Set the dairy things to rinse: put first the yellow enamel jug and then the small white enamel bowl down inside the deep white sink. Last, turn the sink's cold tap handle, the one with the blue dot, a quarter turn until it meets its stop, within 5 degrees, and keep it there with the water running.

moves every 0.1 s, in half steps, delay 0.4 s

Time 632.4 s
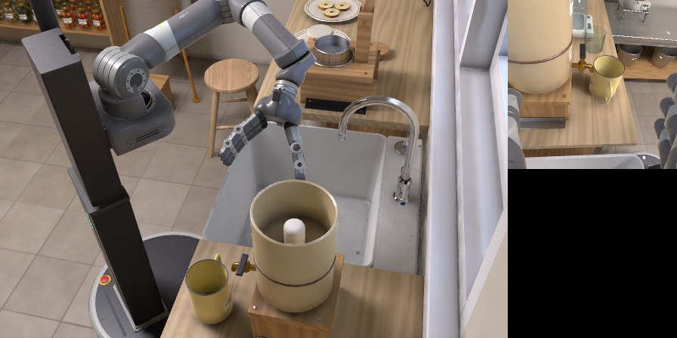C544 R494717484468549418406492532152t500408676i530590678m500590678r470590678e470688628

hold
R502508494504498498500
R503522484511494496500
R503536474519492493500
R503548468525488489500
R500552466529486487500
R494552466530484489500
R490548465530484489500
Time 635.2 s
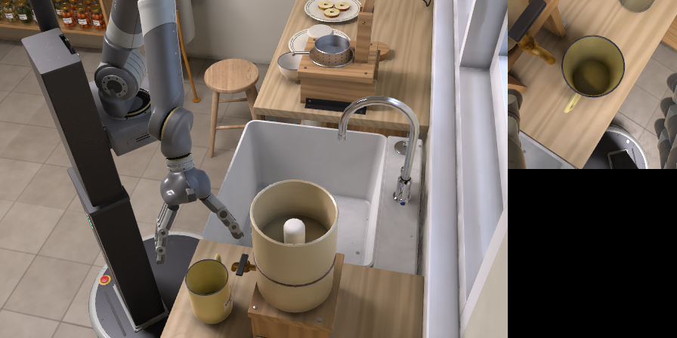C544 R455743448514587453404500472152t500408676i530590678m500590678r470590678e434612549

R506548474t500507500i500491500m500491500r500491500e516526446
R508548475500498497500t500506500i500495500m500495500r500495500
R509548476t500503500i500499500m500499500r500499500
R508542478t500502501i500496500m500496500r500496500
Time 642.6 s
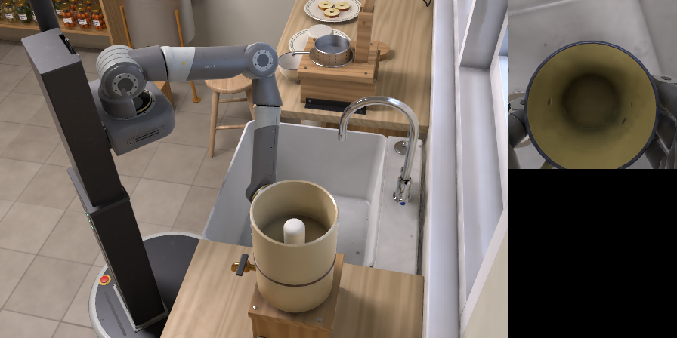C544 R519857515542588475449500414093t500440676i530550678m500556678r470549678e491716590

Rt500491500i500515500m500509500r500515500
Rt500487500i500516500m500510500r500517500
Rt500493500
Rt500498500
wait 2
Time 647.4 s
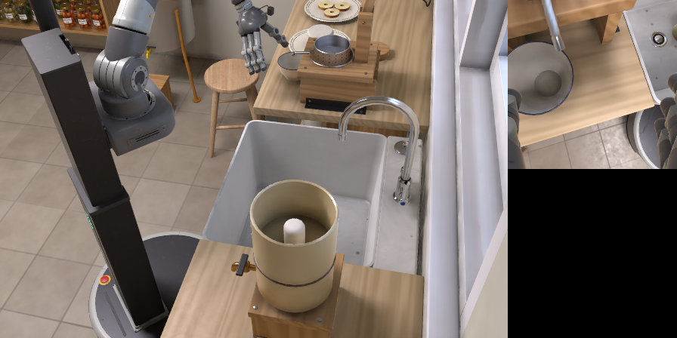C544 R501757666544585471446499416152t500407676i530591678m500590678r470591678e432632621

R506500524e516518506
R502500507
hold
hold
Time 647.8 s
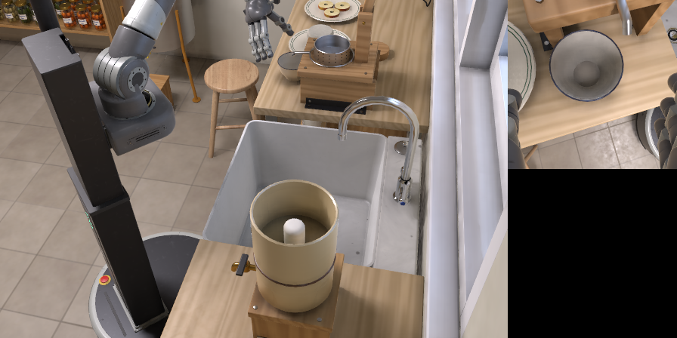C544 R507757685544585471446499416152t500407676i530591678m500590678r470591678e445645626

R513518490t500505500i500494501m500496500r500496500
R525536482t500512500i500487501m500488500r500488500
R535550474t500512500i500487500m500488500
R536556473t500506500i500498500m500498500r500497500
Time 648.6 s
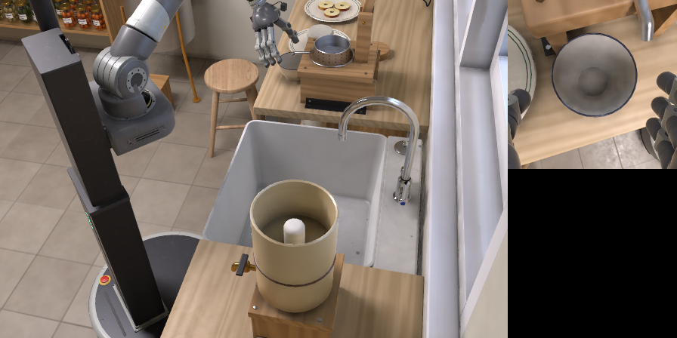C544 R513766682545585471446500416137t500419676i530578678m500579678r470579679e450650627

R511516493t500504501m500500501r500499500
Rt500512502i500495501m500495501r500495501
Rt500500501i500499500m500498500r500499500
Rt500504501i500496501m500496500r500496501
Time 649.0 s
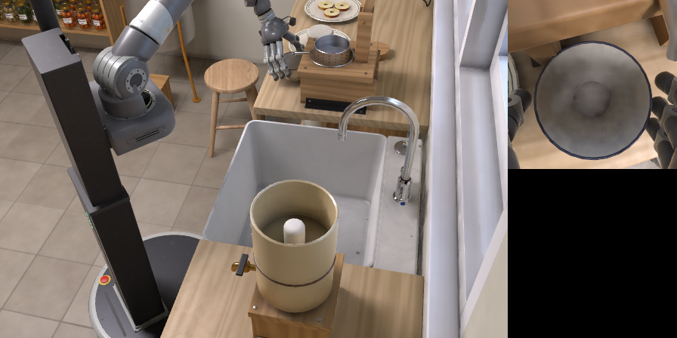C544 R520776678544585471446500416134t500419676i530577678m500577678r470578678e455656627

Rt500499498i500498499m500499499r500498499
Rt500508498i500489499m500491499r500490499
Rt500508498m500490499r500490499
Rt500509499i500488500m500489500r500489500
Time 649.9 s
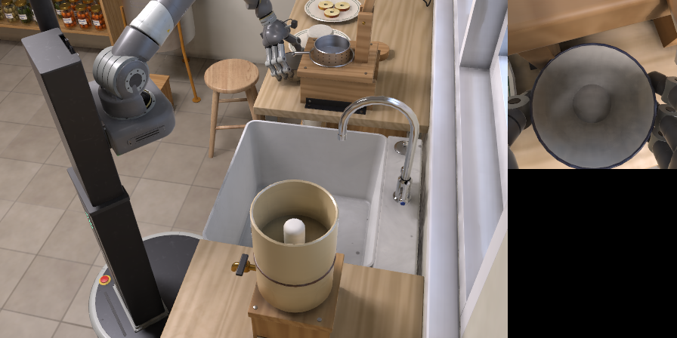C544 R521777677545585472447500415108t500432676i530564678m500564678r470564678e456657627

Rt500519501i500488500m500489500r500496500
R498498499t500522500i500488500m500488500r500493500
R490486502t500520500i500484500m500484500r500489500
R478474505t500519499i500484499m500483499r500488499
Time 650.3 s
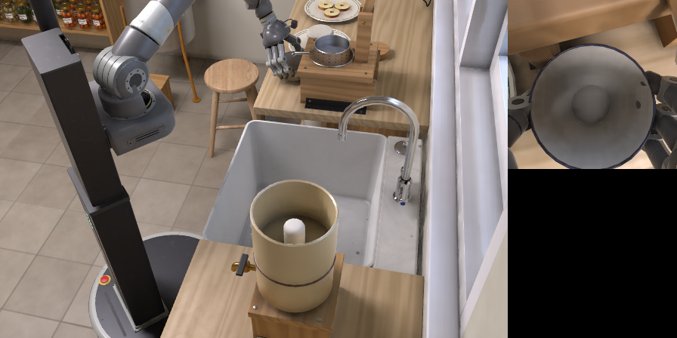C544 R521777677545585472447500415106t500432676i530560678m500561678r470552678e456657627

R455472510r500489499
R439474514
R444482514
R463488511
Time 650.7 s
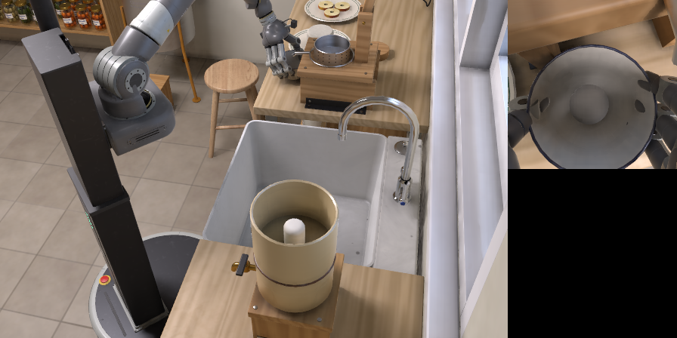C544 R520776677545585472447500415097t500439676i530557678m500559678r470551678e455656627

R482496503
R494498501
hold
hold
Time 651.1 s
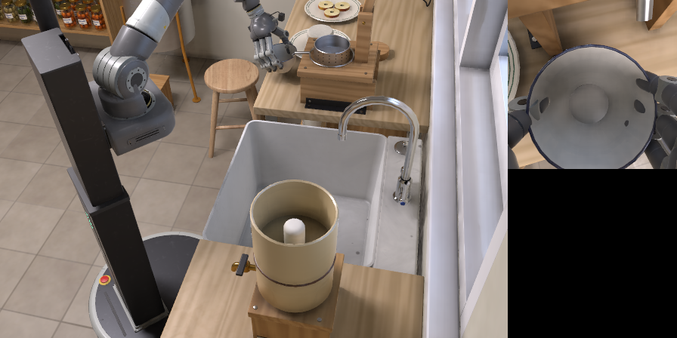C544 R509771680545585472447501415096t500439675i530555678m500558678r470550678e450650627

R495498475500498500500
R488498446500496500500
R481496419500494500500
R477496406500492500500
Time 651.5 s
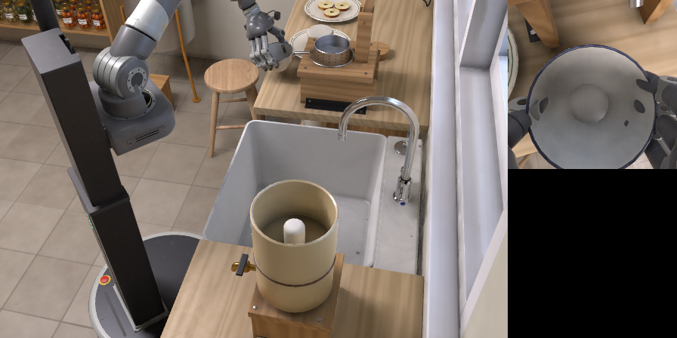C544 R506771681545585472447500415096t500439675i530556678m500558678r470550678e448650628

R475498399500490500500
R473498395499490502500
R477498393499492502500
R484498394499492502500
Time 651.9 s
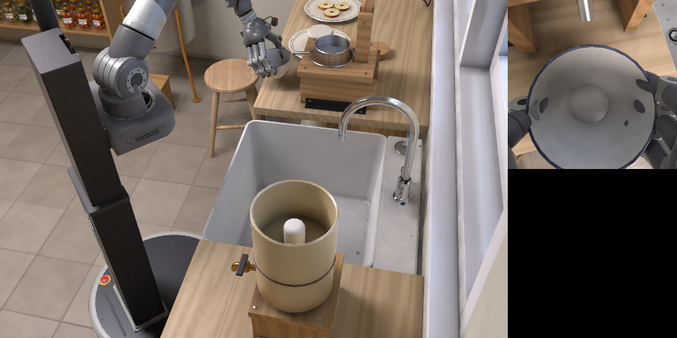C544 R503770668546585474450500413096t500439675i530556678m500558678r470550678e447642623

R492500394499492502500
R500500393499494502500
R512502395499494502500
R522504396498496499500
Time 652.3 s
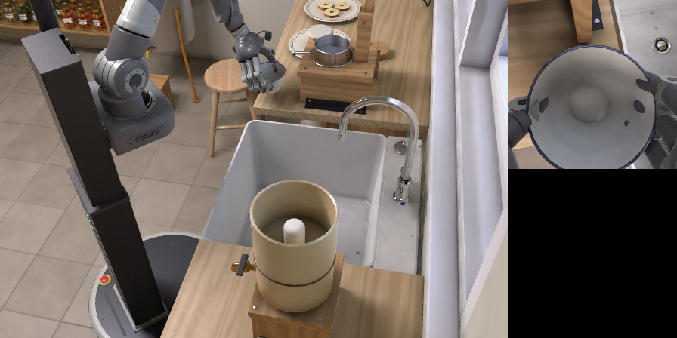C544 R498770644548585478457501410096t500439675i530556678m500558678r470550678e442630611

R532506399498496499500
R542506402
R554508407500498500500e530500457
R558512411
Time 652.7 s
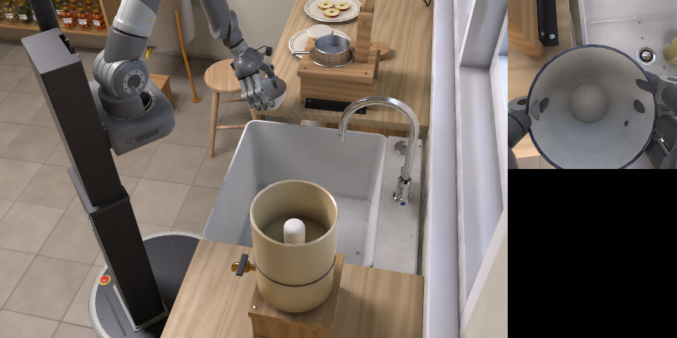C544 R499770621549585480462500407096t500439675i530555678m500558678r470550678e440623601

R560520415500498500500
R558530421500496500500
R554550428500492500500
R548566439500490500500
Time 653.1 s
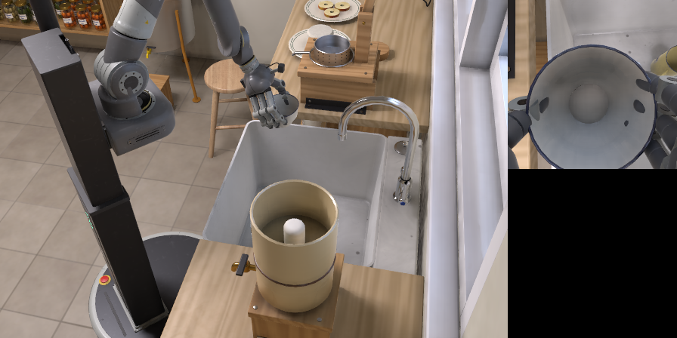C544 R509772599550585481464500407096t500439675i530555678m500558678r470550678e444621593

R541582454500488500500
R532592467501486498500
R522598479501486498500
R516602490501486498500
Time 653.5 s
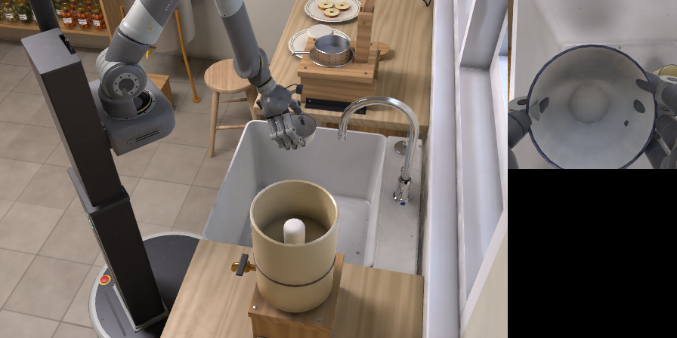C544 R521781582550585483468500405096t500439675i530555678m500558678r470550678e456627585

R514606496501484498500
R514606496501484498500
R511604496501486498500
R510604498501486498500
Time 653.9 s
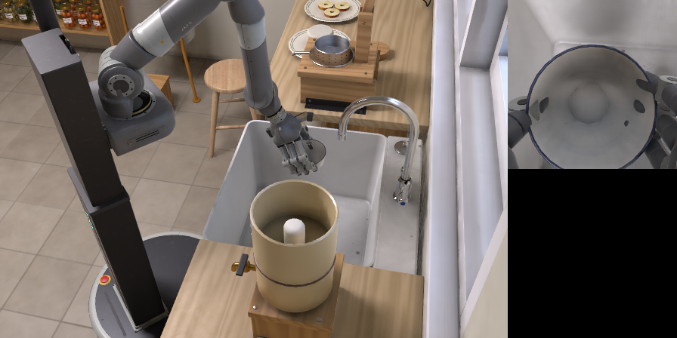C544 R528802575551585488478499402096t500439675i530556678m500558678r470550678e476643575

R511606499501490498500
R513606497501492498500
R511604499
R510602498
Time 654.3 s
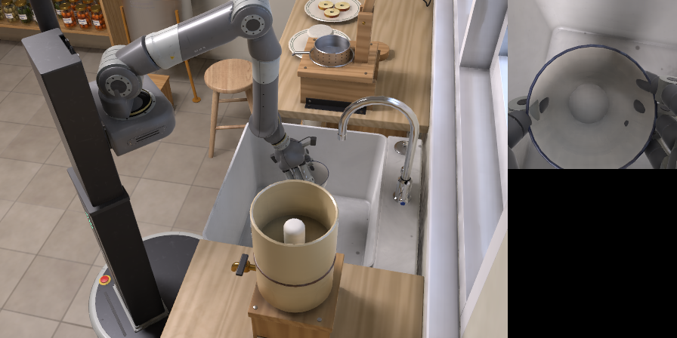C544 R531826574552585494489499401096t500439675i530555678m500558678r470550678e489666568

R508594499
R507580501
R503558503
R500536503
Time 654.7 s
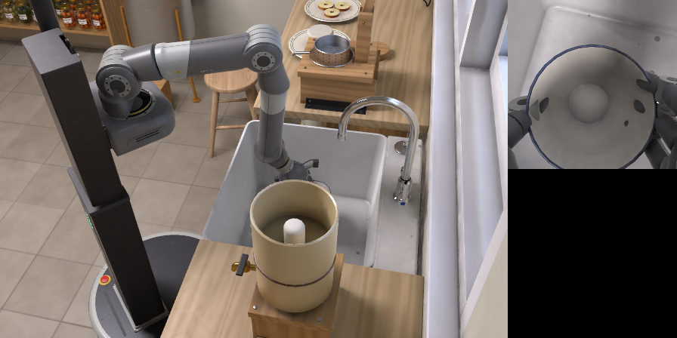C544 R533850573552585497494500400096t500439675i530555678m500558678r470550678e496689564

R500516503
hold
R500500500i500489500m500485500r500495499
hold
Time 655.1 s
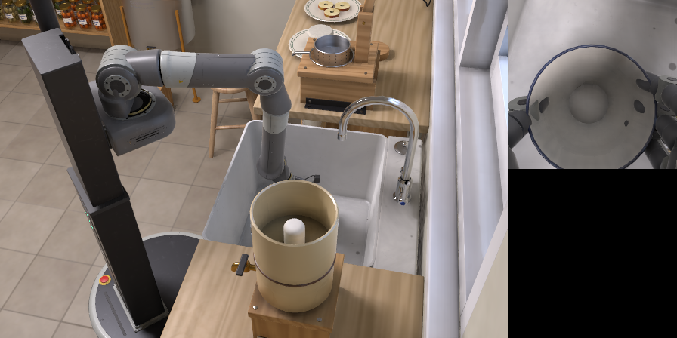C544 R535865573553585497494500400096t500439675i530555678m500558678r470550678e496707563

hold
R500504500
R500506500
R497506500
hold
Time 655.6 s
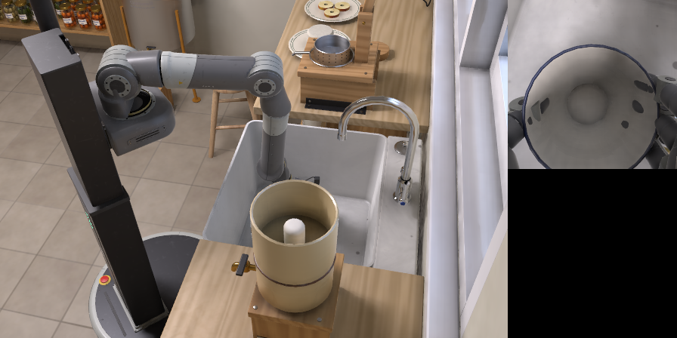C544 R535867573553585497494500400094t500440675i530553677m500556678r470546678e496710563

hold
Rt500509500i500494500m500493500r500498500
Rt500499500i500499500m500500501r500500501
Rt500498500i500501500m500501500r500502500
Rt500498500i500503500m500503500r500503500
Rt500497500i500504500m500504499r500504499
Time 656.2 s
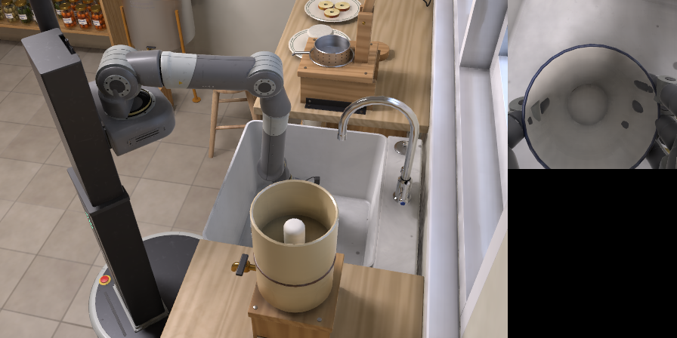C544 R535867573553585497494500400093t500440675i530553677m500556678r470546677e496710564

Rt500493500i500509500m500508500r500512500
Rt500486500i500519500m500515500r500522500
Rt500486500i500516500
Rt500491500i500510500r500516500
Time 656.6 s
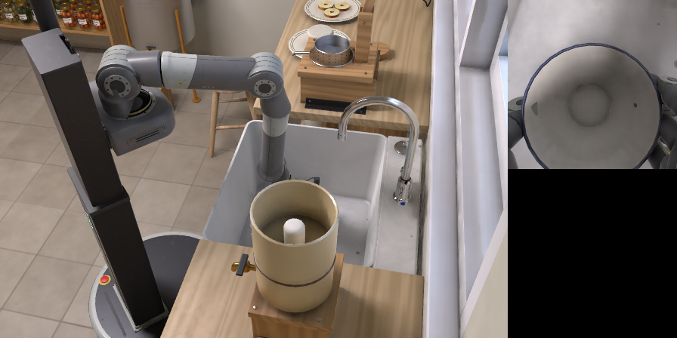C544 R534868573553585497494500400099t500437675i530556677m500559678r470548678e496710564

Rm500503500
hold
Rt500500501
hold
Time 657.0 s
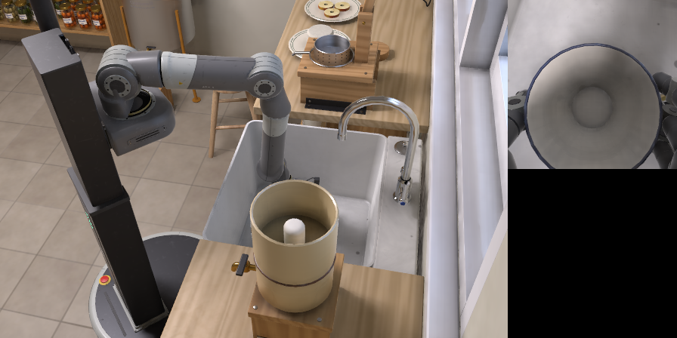C544 R534867573553585497494500400125t500424675i530573678m500573678r470569678e496711563

hold
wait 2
R494480501t500493499i500507500m500507500r500507500
R486456501
R477434499
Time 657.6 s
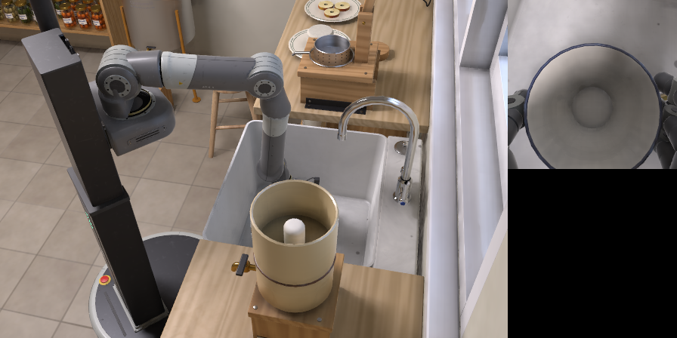C544 R534867573553585497494500400128t500423676i530574678m500574678r470574678e496711563

R473420498t500497500
R473412488501502498500t500499500
R474412478503506500500
R478412464504510501500
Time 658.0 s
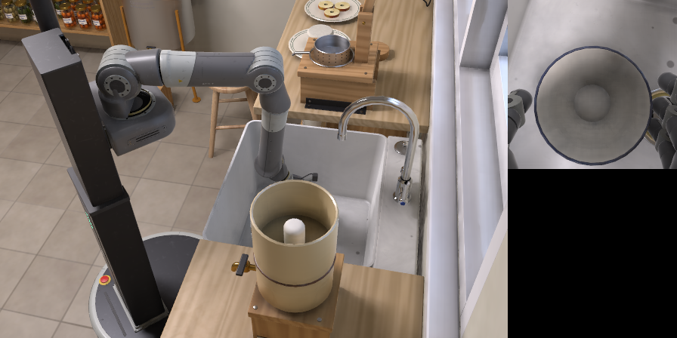C544 R532861573553585497494500400140t500418676i530580678m500581678r470581678e496706563

R485416449506512499500
R490420437508514499500
R491424430510516498500
R490424427510518498500
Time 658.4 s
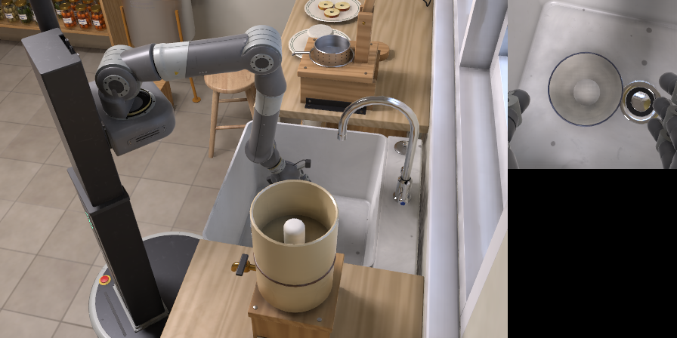C544 R526841570553585497491502400142t500416676i530581678m500581678r470581678e495688559

R493424427508518499500e455422442
R498424428508518499500e450422448
R500424428508518499500e443426450
R508424428508516499500e437428453
